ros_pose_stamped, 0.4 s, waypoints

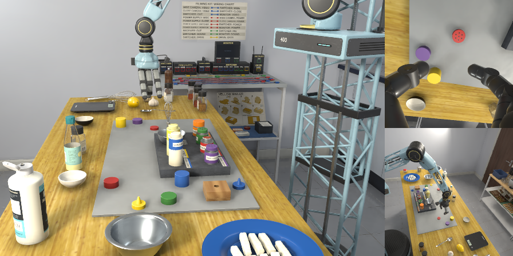R 587 -435 1070, 0 1 -100, 22 98 1, 62, tips 0 -44 169, 30 124 157, 0 42 171, -30 122 159. Base. Camera 1219 1116 1455, -46 -83 -31, -88 48 2
pose: {position: {x: 0.5870, y: -0.4353, z: 1.0697}, orientation: {x: -0.111, y: -0.994, z: -0.005, w: 0.003}}
gripper: {position: 0.0622}
thumb: {thumb_x: 0.0000, thumb_y: -0.0439, thumb_z: 0.1688}
index: {index_x: 0.0303, index_y: 0.1245, index_z: 0.1570}
middle: {middle_x: 0.0000, middle_y: 0.0417, middle_z: 0.1708}
ring: {ring_x: -0.0303, ring_y: 0.1219, ring_z: 0.1595}
base: {forward: 0.0000, left: 0.0000, turn_left: 0.000}

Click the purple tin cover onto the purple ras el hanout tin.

pose: {position: {x: 0.6045, y: -0.5131, z: 0.9860}, orientation: {x: -0.183, y: -0.983, z: -0.003, w: 0.001}}
thumb: {thumb_x: 0.0000, thumb_y: -0.0441, thumb_z: 0.1689}
index: {index_x: 0.0303, index_y: 0.1243, index_z: 0.1569}
middle: {middle_x: 0.0000, middle_y: 0.0416, middle_z: 0.1704}
ring: {ring_x: -0.0303, ring_y: 0.1259, ring_z: 0.1555}
base: {forward: 0.0001, left: 0.0000, turn_left: 0.000}
